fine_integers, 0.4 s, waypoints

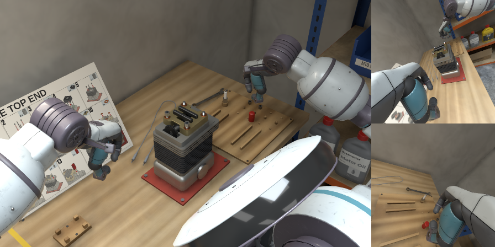R 623 -616 952, 0 1 -100, 85 -53 0, 11, tips 24 36 133, 26 81 135, 8 54 93. L 617 -43 1047, 1 0 -100, -49 87 0, 12, tips 24 -35 134, 26 -81 136, 9 -54 93. Base. Camera -30 322 1786, 55 -53 -65, -70 -71 -1
62338,-61643,95191,-27398,-15221,-129,1100,2427,3610,13283,2606,8063,13486,829,5438,9303,61716,-4322,104708,-7979,30313,7,1202,2419,-3513,13372,2595,-8111,13581,868,-5398,9293,0,0,0

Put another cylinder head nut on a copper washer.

63660,-72621,85320,-30491,-7916,26,1113,2435,3595,13284,2599,7985,13482,901,5442,9257,61705,-4344,104686,-7979,30317,20,1199,2433,-3440,13381,2596,-8114,13576,870,-5400,9306,-6,-8,0
